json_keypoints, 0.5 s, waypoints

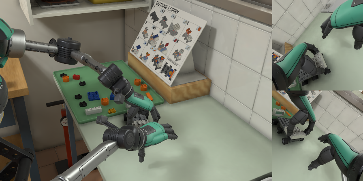R 567 -95 65, 26 29 -92, 77 52 38, 96, tips 15 -12 123, 21 106 124, 4 106 125, -13 107 122, -28 104 102. L 548 10 62, 0 0 -100, -100 2 0, 57, tips 15 -8 125, 24 -80 125, 6 -81 125, -11 -42 56, -22 -42 51. Base. Camera 391 -802 674, 14 86 -49, 99 -16 1
{"right": {"points": [535.6, -129.6, 175.2, 522.5, -125.3, 42.6, 611.6, -65.4, 86.6], "thumb": [15.0, -12.0, 123.1], "index": [21.1, 105.7, 124.2], "middle": [4.0, 106.4, 125.3], "ring": [-12.5, 106.7, 121.6], "little": [-28.1, 104.4, 102.2]}, "left": {"points": [548.6, 10.6, 182.4, 509.5, 11.2, 62.5, 586.9, 9.7, 62.2], "thumb": [14.7, -8.1, 124.5], "index": [23.9, -80.4, 125.3], "middle": [6.4, -80.6, 124.9], "ring": [-10.5, -42.4, 56.0], "little": [-22.1, -42.2, 51.0]}, "base": [0.0, 0.0, 0.000]}

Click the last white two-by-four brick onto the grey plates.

{"right": {"points": [535.6, -129.5, 175.2, 522.5, -125.2, 42.6, 611.6, -65.3, 86.5], "ring": [-12.6, 106.7, 121.6]}, "left": {"points": [549.1, 12.5, 178.9, 517.0, 14.8, 59.1, 579.7, 14.4, 58.8], "thumb": [16.9, -43.1, 117.8], "index": [22.3, -61.8, 122.5], "middle": [5.4, -63.1, 120.1], "ring": [-10.3, -42.3, 56.3], "little": [-21.7, -42.2, 50.8]}}
